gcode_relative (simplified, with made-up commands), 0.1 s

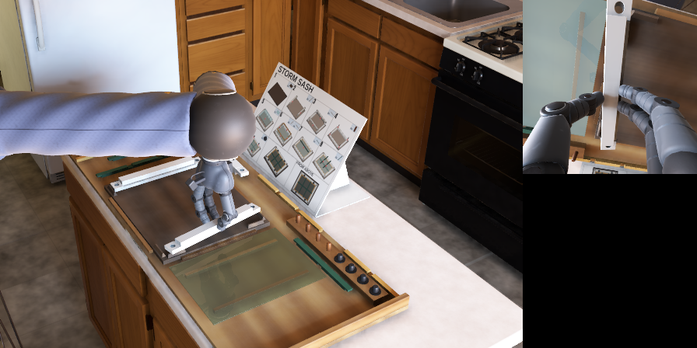R 666 -284 84, 0 -1 -100, -12 99 -1, 21, tips 0 -20 176, 15 23 178, -15 23 178. Base. Camera -60 -1521 1150, 48 69 -54, 82 -57 1

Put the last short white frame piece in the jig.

G91 G1 X-0.1 Y5.9 Z-2.6 A0.0 B0.1 C-2.8 S6.2
M100 (thumb) 0.0 -1.2 1.1
